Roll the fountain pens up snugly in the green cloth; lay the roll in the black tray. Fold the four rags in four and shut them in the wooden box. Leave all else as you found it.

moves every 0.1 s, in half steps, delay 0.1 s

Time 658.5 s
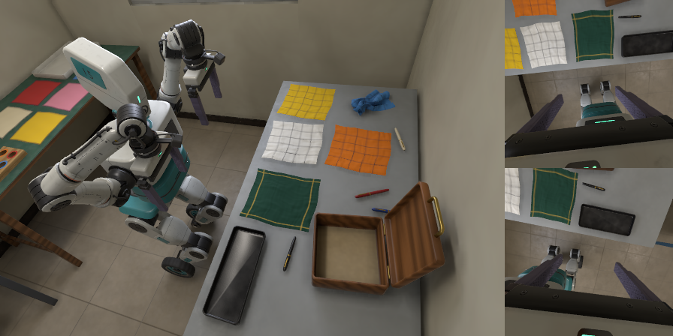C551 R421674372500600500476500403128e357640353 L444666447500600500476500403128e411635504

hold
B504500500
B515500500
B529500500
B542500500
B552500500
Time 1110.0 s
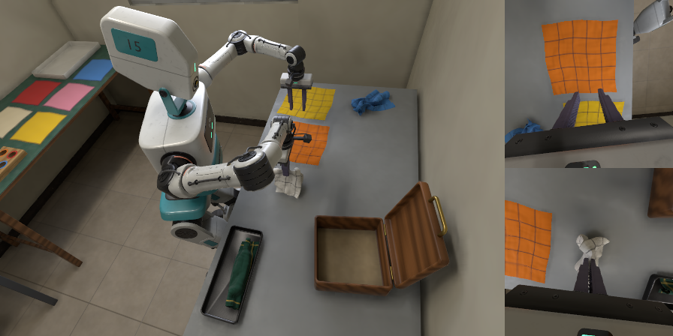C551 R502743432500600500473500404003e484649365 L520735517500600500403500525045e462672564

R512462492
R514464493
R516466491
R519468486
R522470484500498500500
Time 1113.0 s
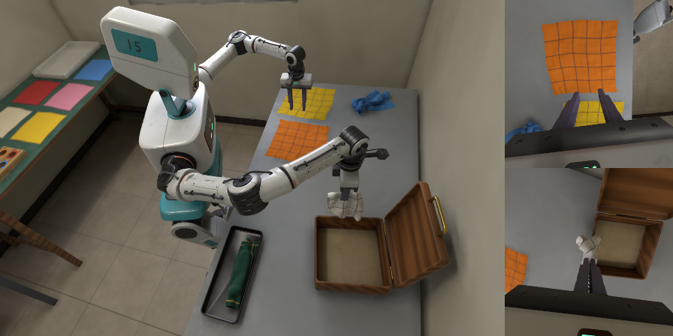C551 R548718382500600500487500401003e480654350 L520735517500600500403500525045e462672564

R514500474
R510500480
R510500482
R509500486498498500500
R506502491
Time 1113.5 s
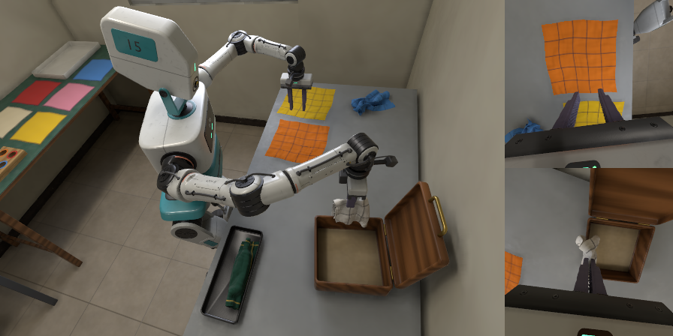C551 R552718376500600500487500401003e481656351 L520735517500600500403500525045e462672564

R503500495
Re498494502
hold
hold
R500500500502500500500
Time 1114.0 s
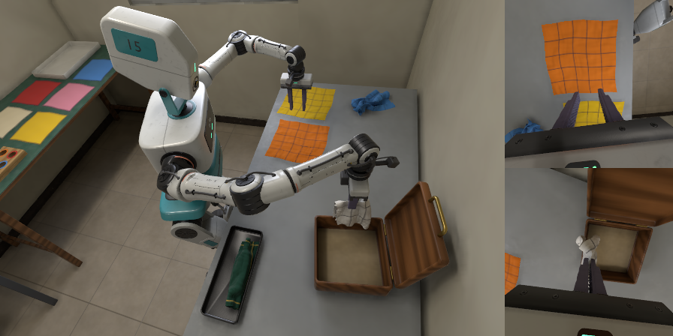C551 R552718375500600499488499401003e481655351 L520735517500600500403500525045e462672564

R500500500
hold
hold
hold
hold
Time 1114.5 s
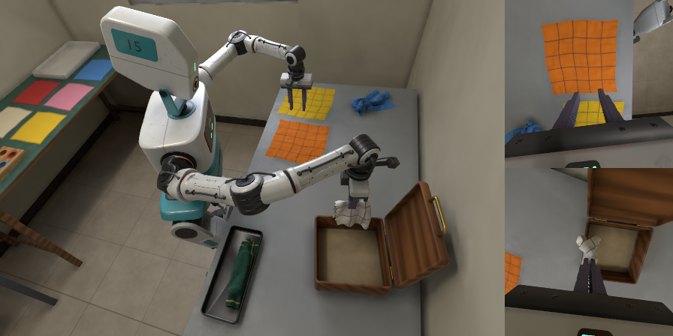C551 R552718375500600500488500401003e481655351 L520735517500600500403500525045e462672564

hold
hold
R500504498
R498508498
R499512496
R499512494
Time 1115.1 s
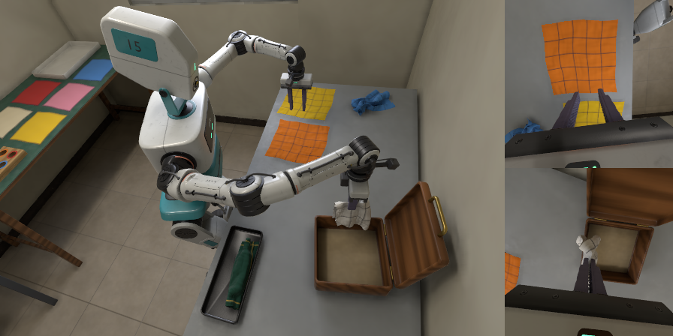C551 R552719375500600500488500401003e481656351 L520735517500600500403500525045e462672564

R499516494502500500500
R499518494
R500522492502500498500
R500526492
R497530493502500500500
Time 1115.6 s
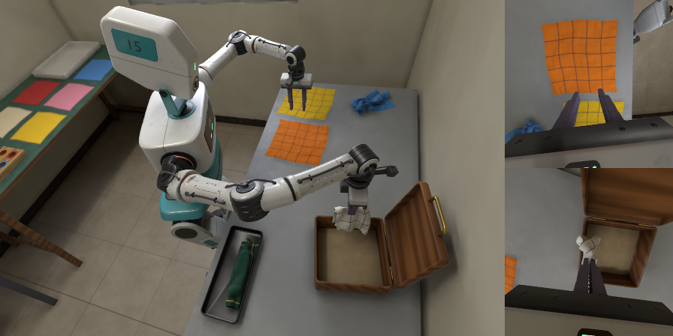C551 R552724373501600502488502401003e481658348 L520735517500600500403500525045e462672564

R499534496504500501500
R501536496
R499538496502500498500e498508491
R498536498502500498500
R499532496504500499500
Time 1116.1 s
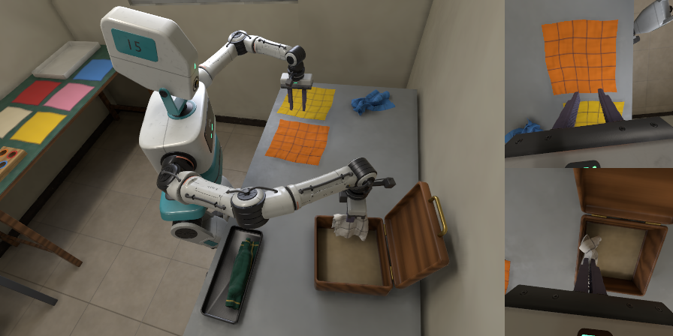C551 R552734372501600504488504401003e480662346 L520735517500600500403500525045e462672564

R500530492506500499500
R499526487506500499500
R496522479506500499500
R496520472509498498500
R496518469509500498500
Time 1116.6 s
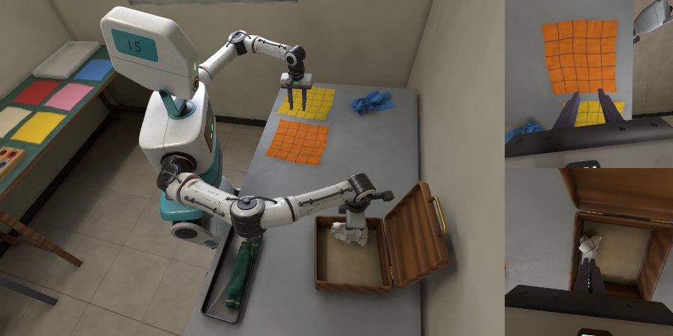C551 R551741368501600510488510401003e479666342 L520735517500600500403500525045e462672564

R496518469508500500500
R496518471506500499500
R496520471506500499500
R496520472509500498500
R498520473509500498500
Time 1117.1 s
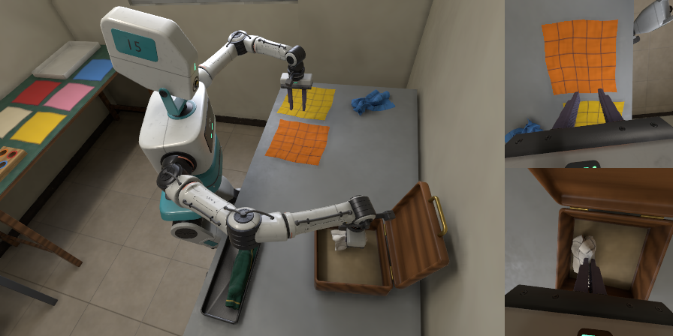C551 R550747359502599517488517402003e476671336 L520735517500600500403500525045e462672564

R498518473508500500500
R496520472508500500500
R495522474509500498500
R497522475509500498500
R497520475509500498500
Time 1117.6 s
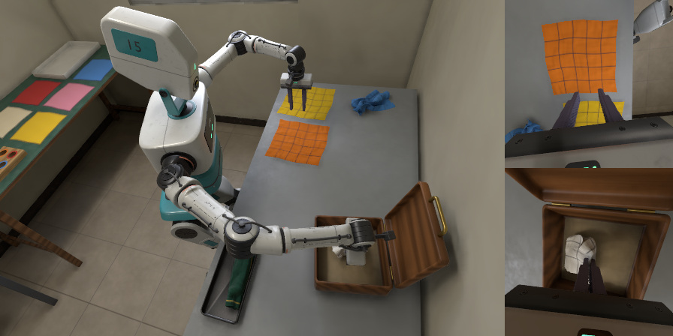C551 R549752352503597525489526404003e473676332 L520735517500600500403500525045e462672564

R497520475508500500500
R497518477508500500500
R498516481507500497500
R496514481506500499500
R497512483506500499500
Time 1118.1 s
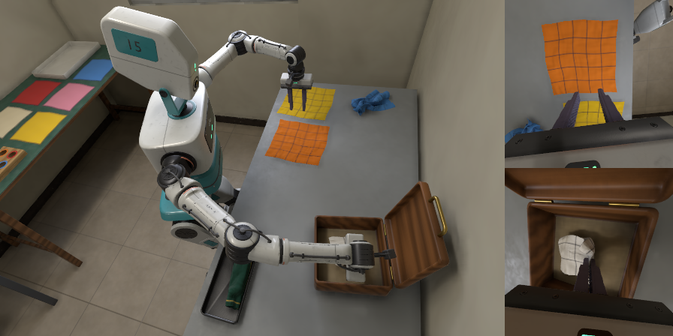C551 R549757346504595532489533406003e472680331 L520735517500600500403500525045e462672564

R499510487504500499500
R498508489504500499500
R498506491
R499506494502500500500
hold
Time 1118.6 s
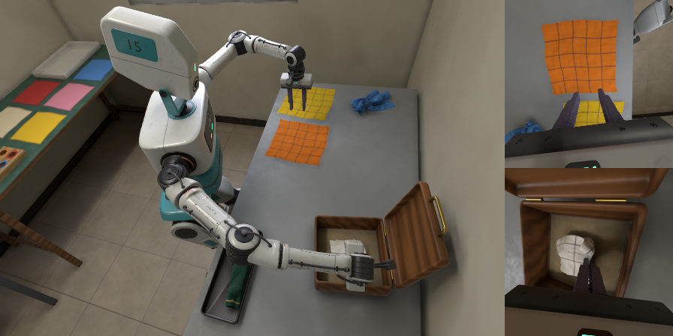C551 R548760343505593536489537408003e472683331 L520735517500600500403500525045e462672564

hold
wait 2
R500500498500500500510
R500498498500500500519
R500498498
R498496498500500500527
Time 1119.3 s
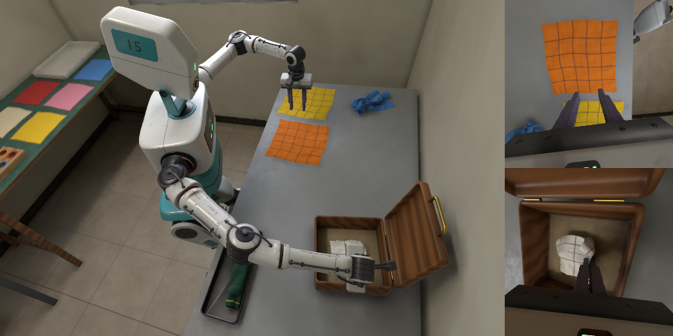C551 R548760342504593536489537408007e473684332 L520735517500600500403500525045e462672564

R499496496
R499496494500500500504e502494500
R499494494e502494500
R500492490e500496500
R497488485492500500500e498484498
